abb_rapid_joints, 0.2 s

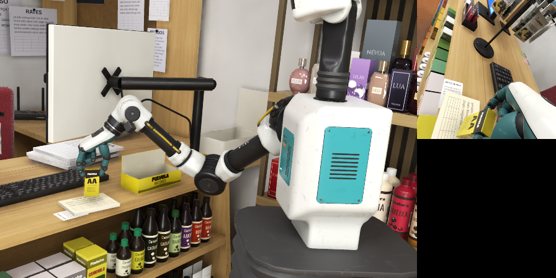R joints 33 35 100 41 -92 -10, 545 -394 103, 3 -8 -100, 96 28 0, 23, tips 15 21 124, 16 73 125, 7 45 63, -10 43 56, -22 42 51. Torso joints 368. Camera 338 890 526, -10 -97 -23, -99 8 8
MoveAbsJ [33.1,35.2,100.4,40.9,-92.3,-10.0], vmax, fine, tool0;
g_MoveTo 22.9;
Set_thumb [15.2,20.8,124.0];
Set_index [15.6,72.5,125.0];
Set_middle [6.6,44.9,63.2];
Set_ring [-9.7,43.5,55.5];
Set_little [-22.1,42.1,50.9];
Set_torso [367.6];

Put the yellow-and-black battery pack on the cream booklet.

MoveAbsJ [32.3,32.3,99.3,36.7,-91.4,-9.9], vmax, fine, tool0;
g_MoveTo 7.8;
Set_thumb [16.2,34.4,121.2];
Set_index [17.0,58.9,122.3];
Set_middle [6.6,45.0,63.1];
Set_ring [-9.8,43.7,55.3];
Set_little [-21.8,42.1,51.1];
